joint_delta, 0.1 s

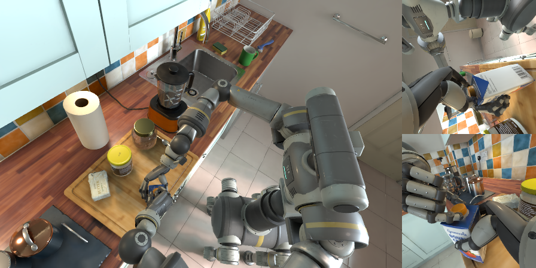R joints 98 32 -96 101 -116 19 -94, 612 97 97, -22 79 -57, 96 27 1, 49, tips 13 6 105, 18 67 105, 4 68 105, -11 68 101, -23 64 92. L joints 97 49 -80 87 144 -70 -143, 611 96 152, 40 -72 -57, 88 48 0, 8, tips 13 -26 103, 12 -57 105, 6 -37 55, -8 -33 50, -18 -33 45. Torso joints 216. Camera 590 313 820, -13 -58 -81, -97 -8 21

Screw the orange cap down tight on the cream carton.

R501499496496507498495485t500522498i499491499m499495500r500497500l500500500 L468466554453479416481492t506461477i510544470m500499498r500499498l500499499
